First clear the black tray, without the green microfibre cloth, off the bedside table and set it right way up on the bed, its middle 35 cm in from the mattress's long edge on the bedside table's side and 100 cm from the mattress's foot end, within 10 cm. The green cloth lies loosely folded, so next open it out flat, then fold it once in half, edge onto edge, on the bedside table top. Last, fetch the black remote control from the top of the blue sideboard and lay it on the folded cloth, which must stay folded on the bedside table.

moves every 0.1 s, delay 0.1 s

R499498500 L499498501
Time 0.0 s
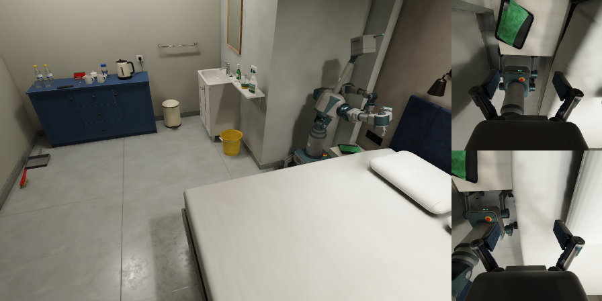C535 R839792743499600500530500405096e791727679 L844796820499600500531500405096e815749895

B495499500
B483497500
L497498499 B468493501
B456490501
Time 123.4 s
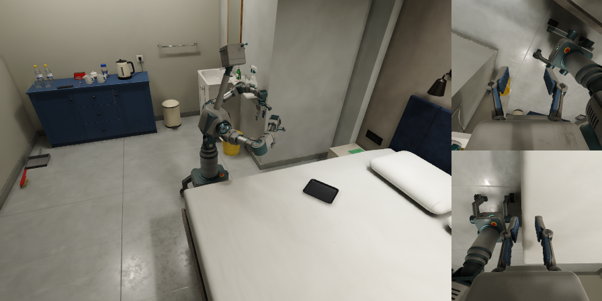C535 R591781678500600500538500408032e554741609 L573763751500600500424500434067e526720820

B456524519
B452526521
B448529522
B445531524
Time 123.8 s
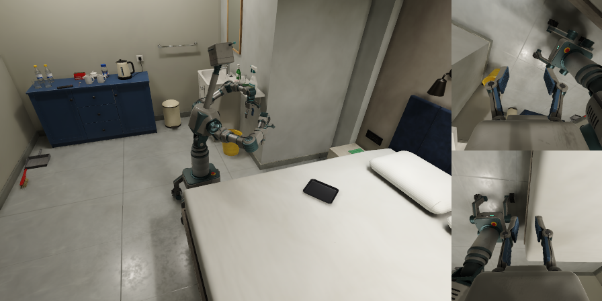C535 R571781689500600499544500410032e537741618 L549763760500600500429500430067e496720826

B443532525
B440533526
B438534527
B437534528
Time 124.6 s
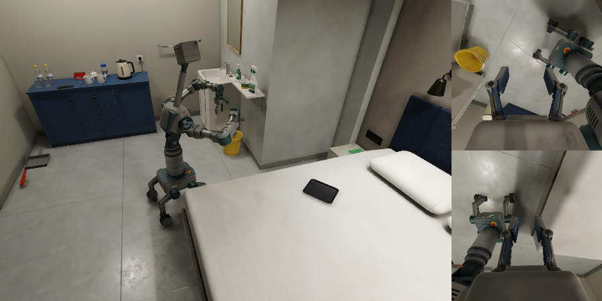C535 R513781712500600499558500418032e491741637 L480763779500600500441500419067e417720835

B442532525
B444531524
B448529523
B452526522
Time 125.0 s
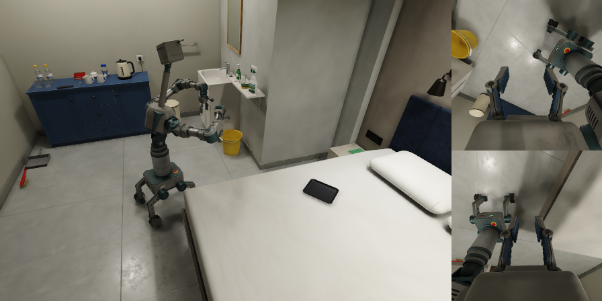C535 R485781720500600499564499423032e469741642 L447763784500600500447500415067e381720835

B456524519
B461522517
B466520515
B472516513
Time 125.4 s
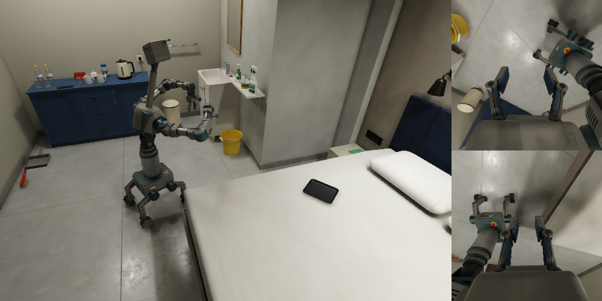C535 R464781724500600499568499427032e454741645 L422763785500600500452500412067e355720833

B477513510
B483510507
B489506505
hold
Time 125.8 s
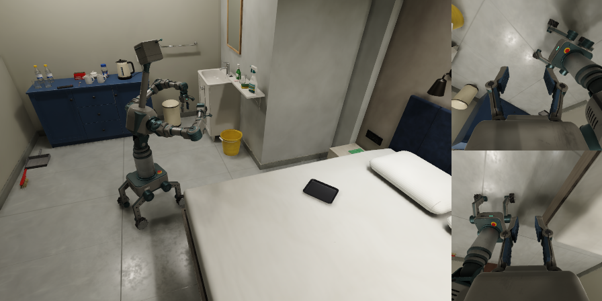C535 R453781726500600499570499429032e446741647 L409763786500600500455500411067e343720832

B500502501
B502505502
B502509505
B503514507
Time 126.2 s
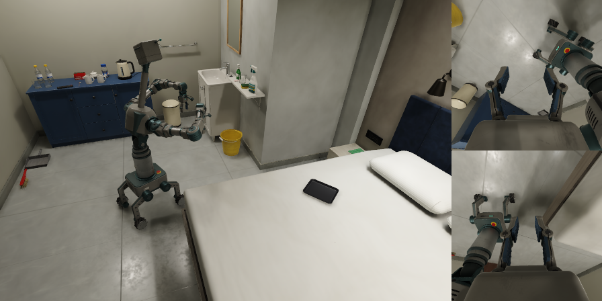C535 R453782727500600500570500429032e446741650 L409763787500600500455500411067e341720834

B504519509
B505522512
B506525514
B507529516
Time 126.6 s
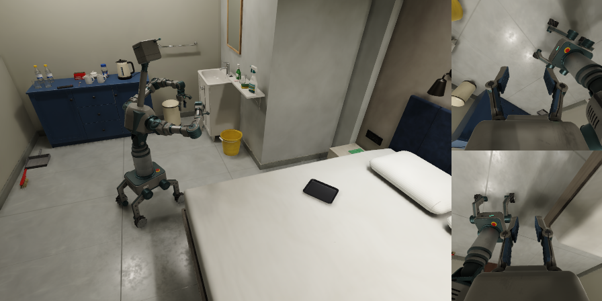C535 R447781739500600500573500431032e443741663 L401763798500600500458500409067e331720843

B507533518
B508536520
B509539521
B510543523
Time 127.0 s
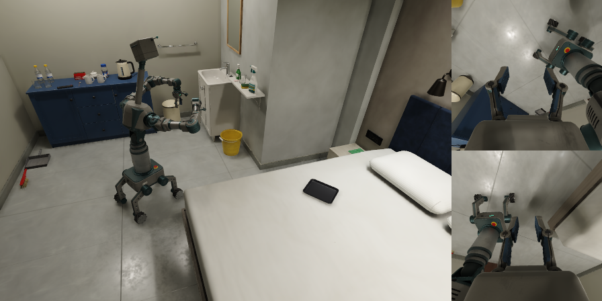C535 R438781760500600500577500436032e438741684 L388763816500600500463500407067e315720858

B510547526
B511550528
B512553529
B512556530
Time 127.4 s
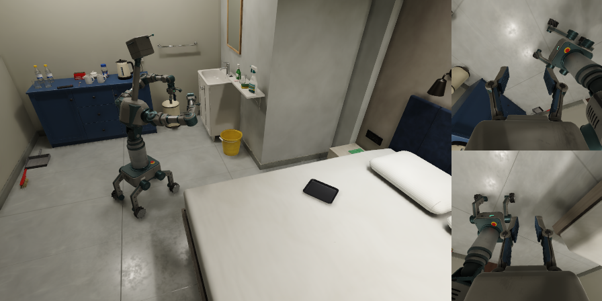C535 R423781788500600500581500442032e428741714 L369763840500600500471500404067e292720876

B512558531
B513560533
B513563535
B514565535
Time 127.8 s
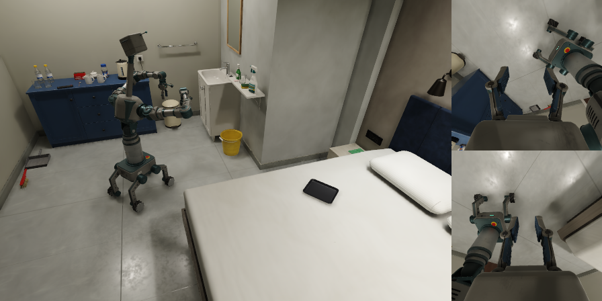C535 R401781820500600500587500450032e414741748 L342763866500600500481500402067e261720896

B514567536
B514568537
B514570539
B515571539
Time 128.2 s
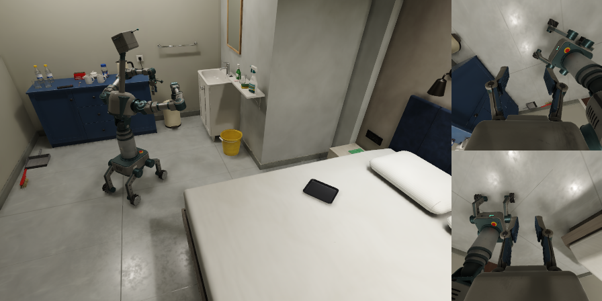C535 R372781855500600499592500460032e393741784 L309763894500600500492500400067e224720914

B515572539
B515573539
B515573540
B515573540
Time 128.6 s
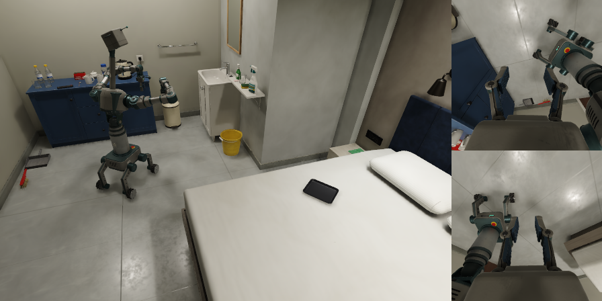C535 R337781888500600499596500472032e366741820 L269763919500600500504500400067e183720929

B515573540
B515573540
B515573540
B515572539
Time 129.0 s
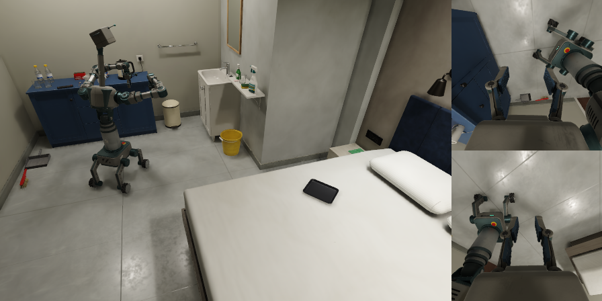C535 R298781917500600499599500484032e335741853 L227763939500600500516500401067e140720938

B515571538
B515570538
B514568537
B513566536
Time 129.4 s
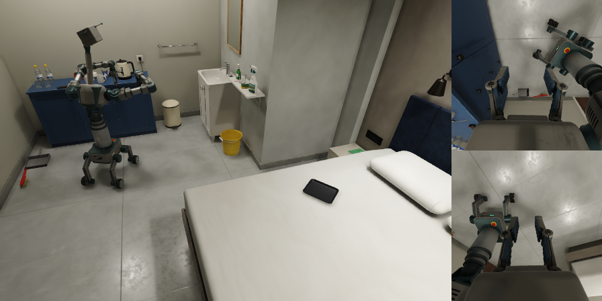C535 R257781940501600500600499496032e301741881 L183763954500600500528500404067e099720943

B513565536
B513563535
B513560533
B513558531
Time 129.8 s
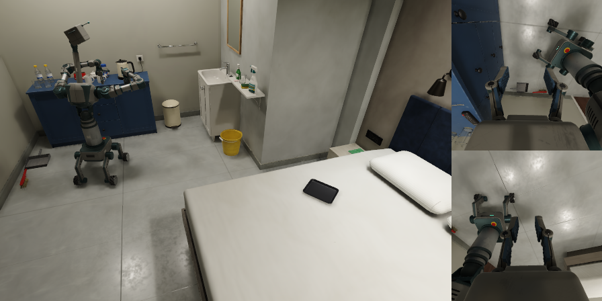C535 R217781956501600500600499506032e269741902 L143763962500600500538500407067e061720942

B512556530
B511553529
B511549527
B510546526
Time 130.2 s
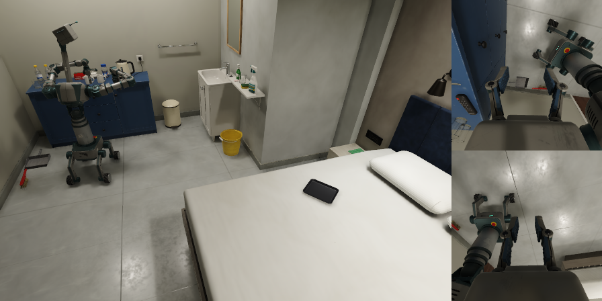C535 R186781966501600500599499514032e246741914 L112763966500600500545500411067e036720940

B510543524
B509540522
B508536520
B507533518
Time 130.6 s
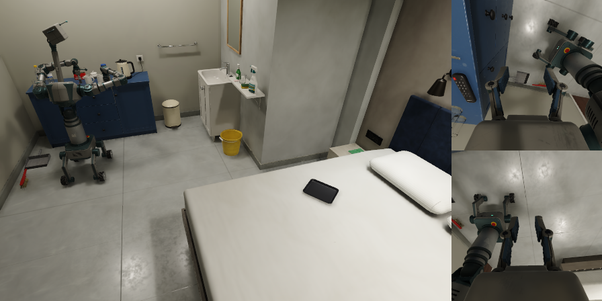C535 R155781973501600500597499522032e216741927 L081763967500600500552500415067e005720934

B507529515
B506525513
B505521512
B504517510
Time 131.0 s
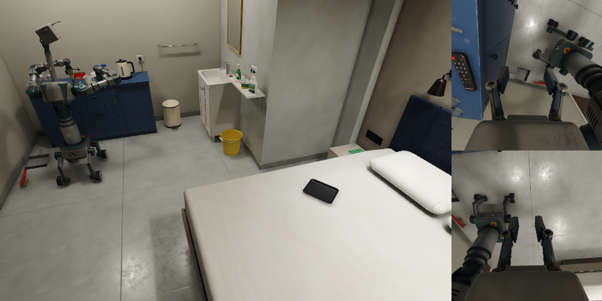C535 R138781976501600500596499526032e204741931 L064763967500600500556500417067e000720932

B503513507
B502509505
B501505503
hold
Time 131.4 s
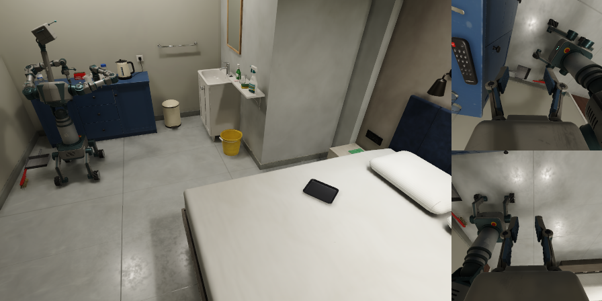C535 R129781977501600500596499529032e196741934 L055763966500600500558500418067e000720929

hold
L494500504500501500500
L485501510
L474503518500502500500
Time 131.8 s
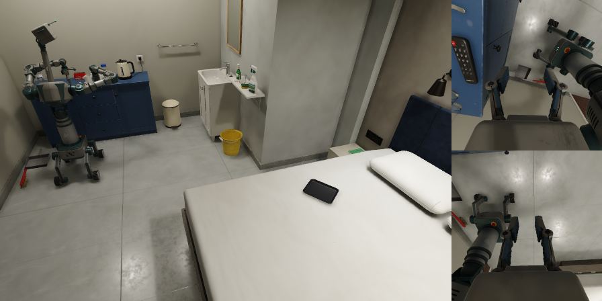C535 R129781977500600500596500529032e196741934 L054763967500600500558500418067e000720929

L467504523501503500500
L463505526501504500500
L462506528500504500500e490510499
L462506529500504500500e493509500
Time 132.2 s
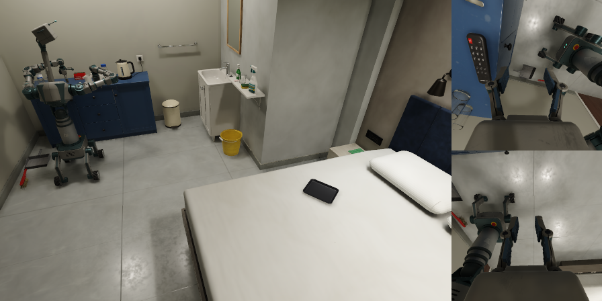C535 R129781977500600500596500529032e196741935 L039766979500600500553500415067e000725928

L462505529501504500500e495509500
L464505527501504501500
L466504525501504501500
L474503519
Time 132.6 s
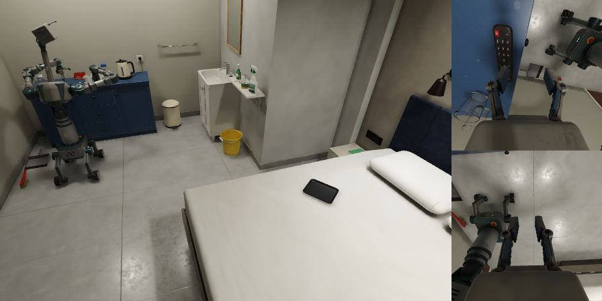C535 R129781977500600500596500529032e196741935 L023769992500600499548499412067e000729928

L482502513501502500500
L491500506
hold
hold
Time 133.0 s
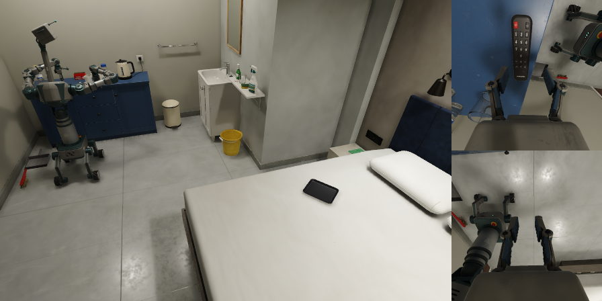C535 R129781977500600500596500529032e196741934 L017771997501600499546499411067e000730929

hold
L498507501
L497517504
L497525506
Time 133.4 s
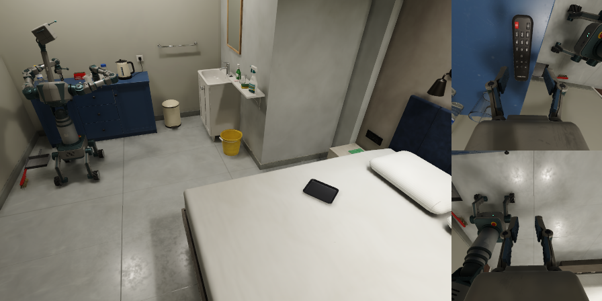C535 R129781977500600500596500529032e196741935 L016773998500600500546500411067e000732929

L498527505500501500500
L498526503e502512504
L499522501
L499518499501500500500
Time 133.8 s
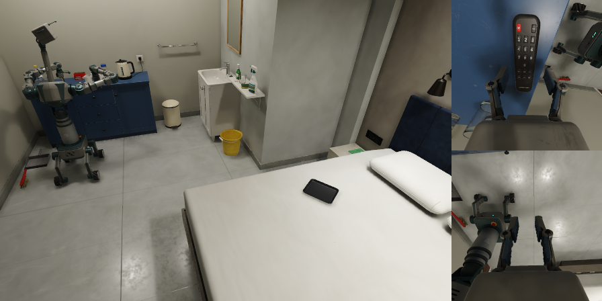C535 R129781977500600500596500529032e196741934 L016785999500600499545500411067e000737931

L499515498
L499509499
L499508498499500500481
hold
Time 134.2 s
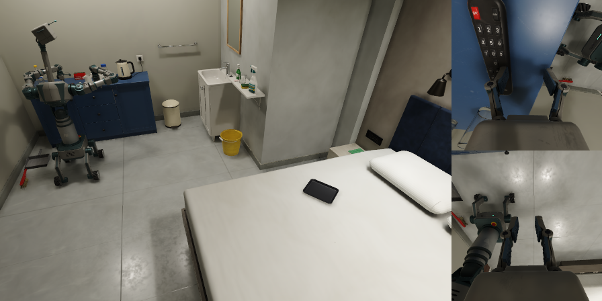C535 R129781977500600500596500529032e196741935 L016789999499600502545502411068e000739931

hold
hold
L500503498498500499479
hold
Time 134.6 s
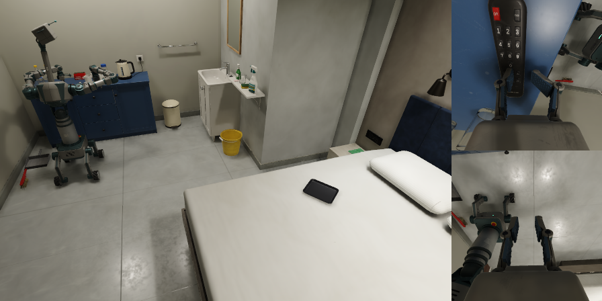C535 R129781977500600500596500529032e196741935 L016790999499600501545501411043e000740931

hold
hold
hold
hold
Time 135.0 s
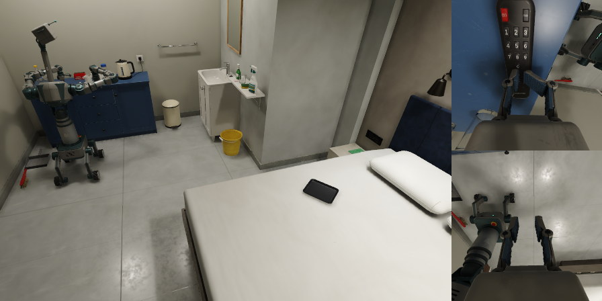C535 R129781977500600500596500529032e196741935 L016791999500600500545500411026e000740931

hold
hold
L499492498500500500507
L500484498500500500525
L501478502500499500500
